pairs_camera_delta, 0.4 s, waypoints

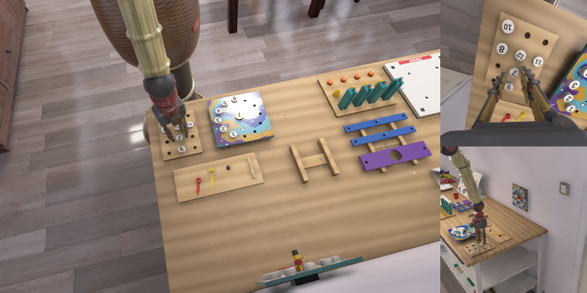R -152 -45 962, 3 45 89, 82 -52 23, 35. Base. Camera 884, -3 -45 -89

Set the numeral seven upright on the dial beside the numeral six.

position x=+0 y=+7 z=+16 rotation rx=-0.1 ry=+0.0 rz=+0.1 | base forward=+0 left=+0 turn_left=+0.0
